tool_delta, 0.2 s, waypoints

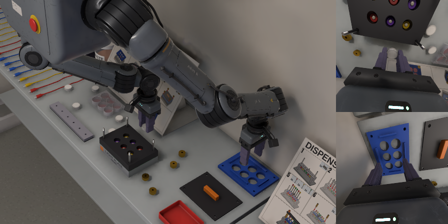R 332 1297 1331, 0 100 0, -76 0 -65, 58. L -20 1298 1468, 0 100 0, -64 0 77, 28. Base. Camera 1381, 3 64 77, 100 -4 0

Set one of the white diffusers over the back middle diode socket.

R500500501 L567486472500500501472 B499500500
